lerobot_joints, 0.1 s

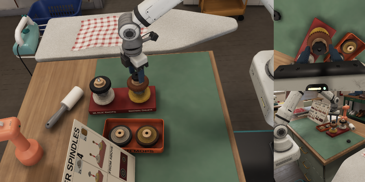R joints -4 35 91 0 55 148, 641 42 173, 0 0 -100, -59 81 0, 54. Torso joints 600. Base. Camera 542 739 903, 10 -64 -76, -99 -3 -10
{"j1.pos": -4.2, "j2.pos": 34.5, "j3.pos": 90.6, "j4.pos": -0.2, "j5.pos": 54.9, "j6.pos": 148.2, "grip.pos": 49, "t1.pos": 599.6, "forward.pos": 0.0, "left.pos": 0.0, "turn_left.pos": 0.0}

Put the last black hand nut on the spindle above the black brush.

{"j1.pos": -4.1, "j2.pos": 33.9, "j3.pos": 90.4, "j4.pos": -0.2, "j5.pos": 55.6, "j6.pos": 148.5, "grip.pos": 49, "t1.pos": 599.6, "forward.pos": 0.0, "left.pos": 0.0, "turn_left.pos": 0.0}
